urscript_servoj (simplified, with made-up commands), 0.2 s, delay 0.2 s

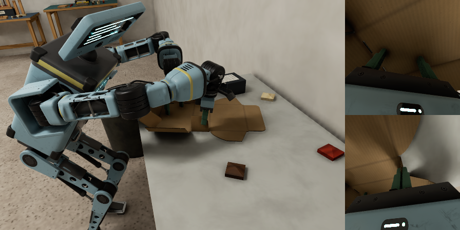R joints 136 12 -97 56 106 -97 45, 630 -101 853, -14 0 -99, -3 -100 0, 3. L joints 137 25 -98 104 99 -84 42, 489 69 815, 1 0 -100, -59 -80 0, 84. Torso joints 256. Base. Camera 646 -957 1396, -14 85 -51, 99 12 -7
right: servoj([2.3753, 0.2086, -1.6914, 0.9769, 1.8548, -1.6949, 0.7936])
right: rq_move(249)
left: servoj([2.3959, 0.4312, -1.7104, 1.8235, 1.7235, -1.4673, 0.7364])
left: rq_move(60)
set_torso([0.256])
set_base([0.000, 0.000, 0.0000])

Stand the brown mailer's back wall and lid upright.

right: servoj([2.4184, 0.3022, -1.6765, 1.2093, 1.8268, -1.6437, 0.9292])
right: rq_move(244)
left: servoj([2.3741, 0.4295, -1.7251, 1.8224, 1.7026, -1.4498, 0.7388])
set_base([0.000, 0.000, -0.0002])
